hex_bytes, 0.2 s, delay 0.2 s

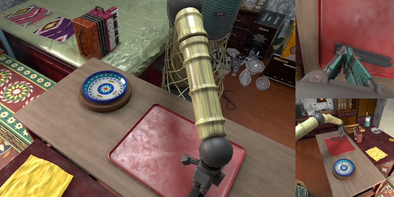R 191 770 314, 1 100 -1, 67 0 75, 5. Camera 829, 1 73 68, 100 -1 0

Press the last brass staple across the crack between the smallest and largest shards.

9C98307078018038F2FFF
